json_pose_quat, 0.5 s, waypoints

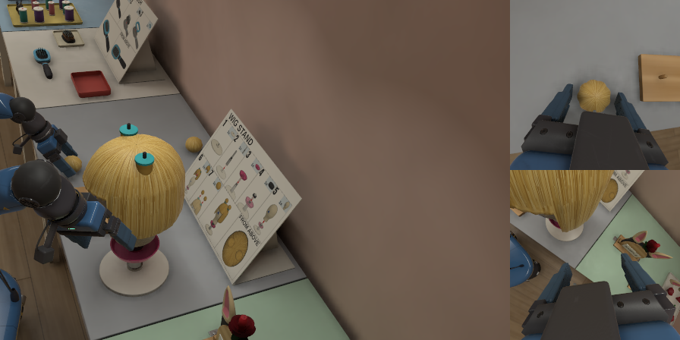R 550 -392 1050, 47 23 -85, 84 -42 35, 94. L 423 210 776, 54 1 -84, 1 -100 0, 80. Base. Camera 582 -1152 1826, 24 76 -60, 97 -19 15
{"right": {"position": [0.550, -0.392, 1.050], "rotation": [0.035, 0.799, 0.535, 0.272], "gripper": 0.094}, "left": {"position": [0.423, 0.210, 0.776], "rotation": [0.002, -0.959, -0.004, -0.284], "gripper": 0.080}, "base": [0.000, 0.000, 0.000]}

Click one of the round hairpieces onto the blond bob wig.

{"right": {"position": [0.551, -0.392, 1.050]}, "left": {"position": [0.423, 0.210, 0.777], "gripper": 0.041}}
